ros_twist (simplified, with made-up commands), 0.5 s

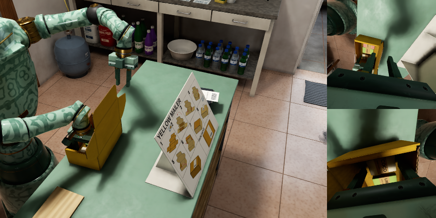R 502 -25 36, 0 0 -100, -99 -13 0, 87. L 553 212 240, 4 -24 -97, 99 13 0, 34. Base. Camera 1102 -639 950, -30 70 -65, 92 40 1

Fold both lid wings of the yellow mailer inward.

right_twist: {linear: {x: -0.017, y: -0.039, z: 0.169}, angular: {x: 0.02, y: -0.01, z: 0.00}}
right_gripper: {position: 0.071}
left_twist: {linear: {x: 0.000, y: 0.000, z: 0.000}, angular: {x: 0.00, y: 0.00, z: 0.00}}
left_gripper: {position: 0.034}
cmd_vel: {linear: {x: 0.000, y: 0.000}, angular: {z: 0.000}}
